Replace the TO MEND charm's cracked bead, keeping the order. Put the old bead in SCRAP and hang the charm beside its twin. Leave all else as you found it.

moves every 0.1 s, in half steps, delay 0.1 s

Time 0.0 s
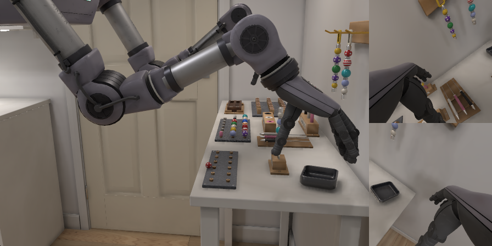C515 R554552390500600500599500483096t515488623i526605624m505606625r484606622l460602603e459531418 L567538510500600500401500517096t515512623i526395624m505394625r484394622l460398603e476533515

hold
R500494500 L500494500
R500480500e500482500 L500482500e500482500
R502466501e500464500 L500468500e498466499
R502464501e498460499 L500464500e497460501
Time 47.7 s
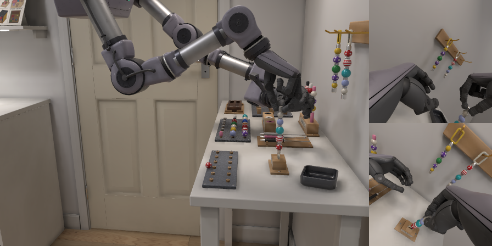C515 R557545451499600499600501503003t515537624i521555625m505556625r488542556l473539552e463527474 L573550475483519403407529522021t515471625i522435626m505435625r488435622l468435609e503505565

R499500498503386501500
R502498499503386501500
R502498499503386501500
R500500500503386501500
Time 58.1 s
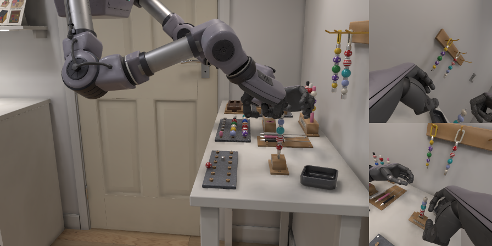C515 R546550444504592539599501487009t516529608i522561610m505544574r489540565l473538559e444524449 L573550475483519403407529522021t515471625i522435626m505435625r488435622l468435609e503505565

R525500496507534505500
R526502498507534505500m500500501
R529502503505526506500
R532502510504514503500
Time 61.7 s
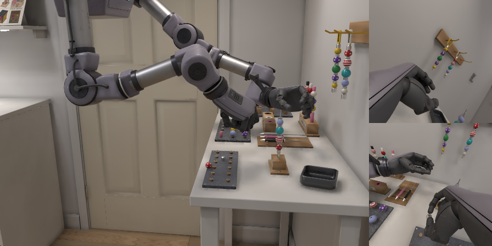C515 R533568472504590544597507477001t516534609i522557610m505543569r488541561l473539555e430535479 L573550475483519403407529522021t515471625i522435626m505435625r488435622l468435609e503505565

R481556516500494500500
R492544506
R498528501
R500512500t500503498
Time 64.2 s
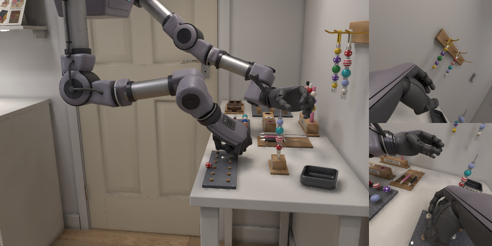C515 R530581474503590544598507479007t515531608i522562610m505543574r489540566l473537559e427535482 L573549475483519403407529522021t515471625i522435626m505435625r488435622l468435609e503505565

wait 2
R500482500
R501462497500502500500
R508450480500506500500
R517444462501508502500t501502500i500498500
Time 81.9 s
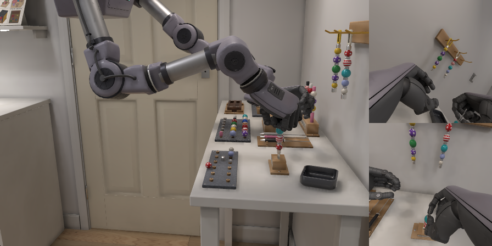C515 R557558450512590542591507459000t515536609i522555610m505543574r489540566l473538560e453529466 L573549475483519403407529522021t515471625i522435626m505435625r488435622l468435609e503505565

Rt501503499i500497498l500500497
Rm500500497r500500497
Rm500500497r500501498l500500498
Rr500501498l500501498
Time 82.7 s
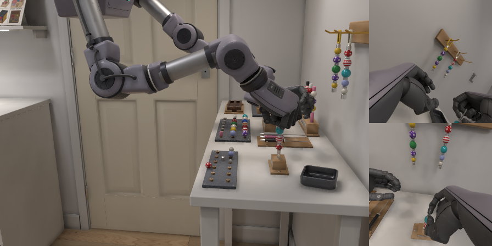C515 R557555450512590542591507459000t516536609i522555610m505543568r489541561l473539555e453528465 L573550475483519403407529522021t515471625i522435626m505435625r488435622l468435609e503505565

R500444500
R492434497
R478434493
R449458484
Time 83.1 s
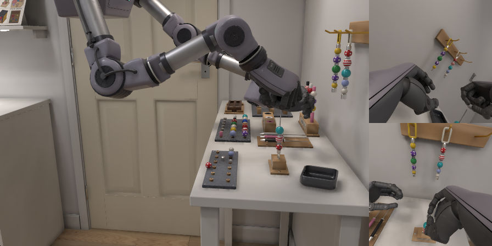C515 R555542450512590542591507459000t516536609i522555610m505543568r489541561l473539555e453527461 L573549475483519403407529522021t515471625i522435626m505435625r488435622l468435609e503505565

R423492477
R416532476
R426556478
R434570480
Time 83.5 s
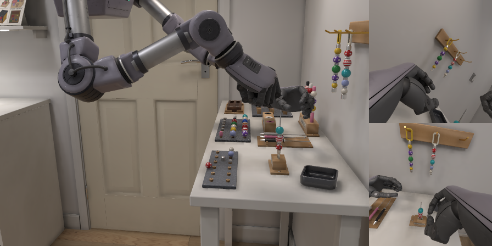C515 R539546445512590542591507459000t516536609i522555610m505543568r489541561l473539555e433525450 L573550475483519403407529522021t515471625i522435626m505435625r488435622l468435609e503505565

R434574480
R434574480
R435572479
R438570480
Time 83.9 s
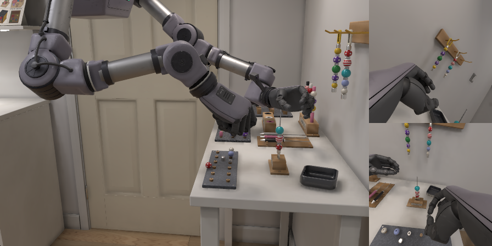C515 R524562441512590542591507459000t516536609i522555610m505543568r489541561l473539555e415521444 L573550475483519403407529522021t515471625i522435626m505435625r488435622l468435609e503505565

R446564483
R455560487
R469550491
R484542495
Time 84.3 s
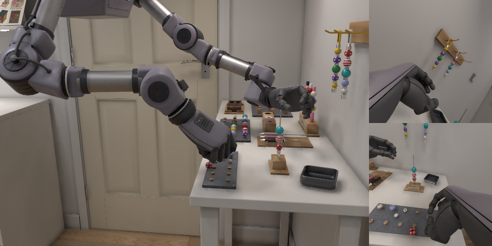C515 R515574438512590543591507459000t516536609i522555610m505543568r489541561l473539555e407519444 L573550475483519403407529522021t515471625i522435626m505435625r488435622l468435609e503505565

R495534498
R500518500
R500506500
hold
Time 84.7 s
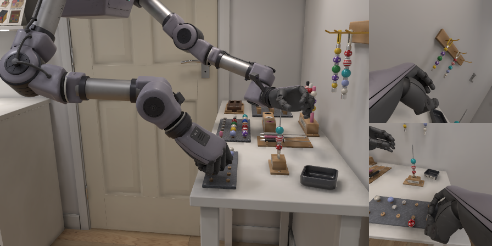C515 R514579438512590543591507459000t516536609i522555610m505543568r489541561l473539555e407520446 L573550475483519403407529522021t515471625i522435626m505435625r488435622l468435609e503505565

hold
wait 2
R501504502
R501510502
R501512502
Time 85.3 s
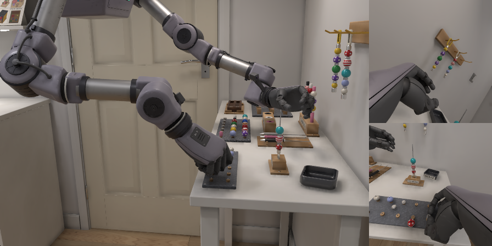C515 R514580438512590542591507459000t516536609i522555610m505543568r489541561l473539555e408521447 L573550475483519403407529522021t515471625i522435626m505435625r488435622l468435609e503505565

R501510502
R500508500
Ri500498499
R500502500t500501500i500499500
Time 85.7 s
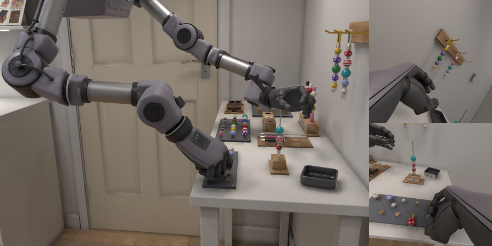C515 R514582438512590543591507459000t516536609i522555610m505543568r489541561l473539555e408522448 L573550475483519403407529522021t515471625i522435626m505435625r488435622l468435609e503505565

Rt500499500i500501500
hold
Rt500498500i500502500
Rt500496500i500505500m500500502r500500502l500499502
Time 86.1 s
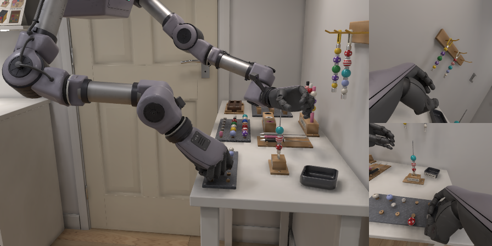C515 R514582438512590542591507459000t515535609i522556610m505543568r489541561l473539555e408522448 L573549475483519403407529522021t515471625i522435626m505435625r488435622l468435609e503505565

Rt500497500m500500504r500499504l500499503
Rm500500505l500499503
Rr500500503l500500502
Rl500500502
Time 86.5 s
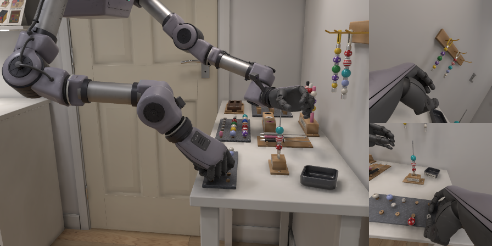C515 R514582438512590542591507459004t515532609i522560610m505543573r489540565l473538558e408522448 L573549475483519403407529522021t515471625i522435626m505435625r488435622l468435609e503505565

Rr500500501
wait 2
R500480500t500497500i500503500m500500501
R503460501t500496500i500505500
R522448504
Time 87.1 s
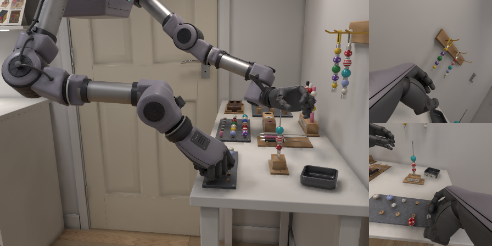C515 R514579438512590542591507459007t515531609i522562610m505543574r489540566l473538560e407520446 L573550475483519403407529522021t515471625i522435626m505435625r488435622l468435609e503505565

R548446509
R574448518
R587454521
R594458521
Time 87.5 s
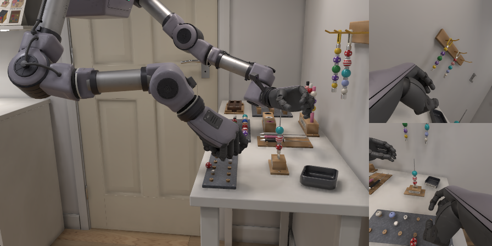C515 R526568441512590543591507459011t515528609i523565610m505543575r489540566l473538560e420525449 L573550475483519403407529522021t515471625i522435626m505435625r488435622l468435609e503505565

R590462517
R587470512
R581484504
R572496504
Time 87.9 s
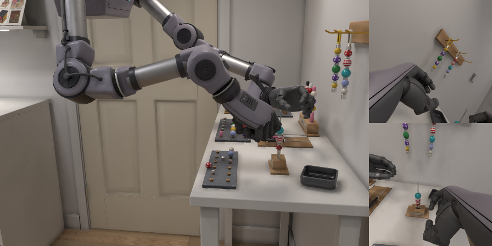C515 R545561443512590543591507459011t515528609i523565610m505543575r489540566l473538560e441528457 L573549475483519403407529522021t515471625i522435626m505435625r488435622l468435609e503505565

R559500510
R536504522
R519504533499500498500
R509504531
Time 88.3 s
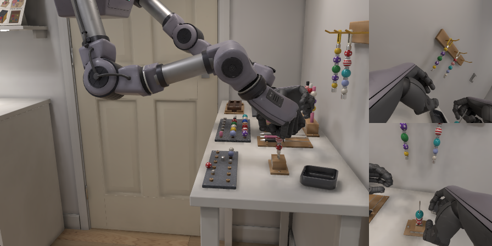C515 R556561446512590543591507459011t515528609i523565610m505543575r489540566l473538560e451528464 L573549475483519403407529522021t515471625i522435626m505435625r488435622l468435609e503505565

R506502524
R502500513
hold
hold
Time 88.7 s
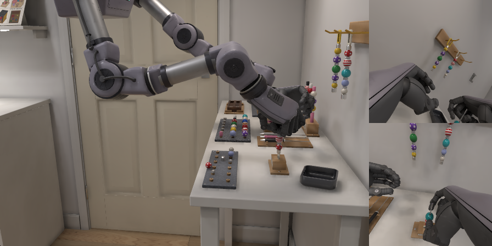C515 R557561451512590542591507459011t515528609i523565610m505543575r489540566l473538560e452529467 L573549475483519403407529522021t515471625i522435626m505435625r488435622l468435609e503505565

Rt500505499i500497499
Rt500508499i499494499
Rt500506500
Rt500500501i500498500
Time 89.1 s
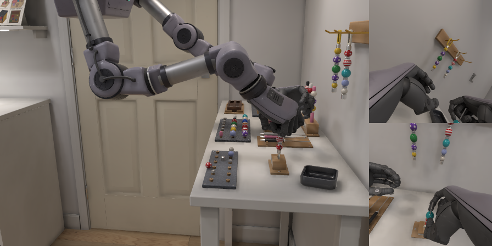C515 R557561451512590542591507459004t515533609i522562610m505543575r489540566l473538560e452529467 L573549475483519403407529522021t515471625i522435626m505435625r488435622l468435609e503505565

Rt501499499i500498499m500500499r500500499l500500499
R500502500m500500497r500500497l500500498
Rt501502499i500497499l500500497
Rt500503499i500498499m500500497r500500497
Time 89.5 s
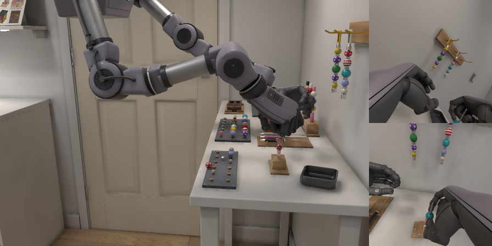C515 R557561451512590542591507459005t516532608i522561609m505543572r489540563l473538558e452529467 L573550475483519403407529522021t515471625i522435626m505435625r488435622l468435609e503505565

Rm500500497r500501498l500500498
Rr500501498l500501498
Ri500498499m500500498
R500498500
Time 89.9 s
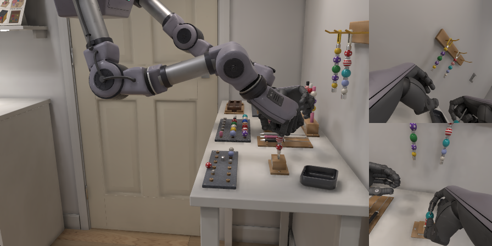C515 R557561451512590542591507459005t515532608i522561609m505543569r488541561l473538555e452529467 L573549475483519403407529522021t515471625i522435626m505435625r488435622l468435609e503505565

R500486500
R500468500
R500450500
R500436500
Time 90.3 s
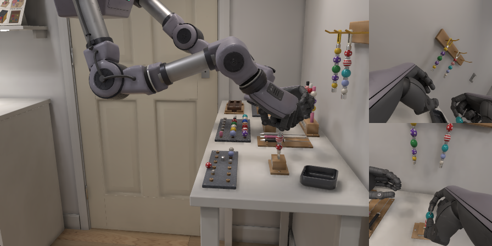C515 R557555451512590542591507459005t515532608i522561609m505543568r488541561l473539555e453529466 L573550475483519403407529522021t515471625i522435626m505435625r488435622l468435609e503505565

R494420501
R479418504
R444454509
R414500513
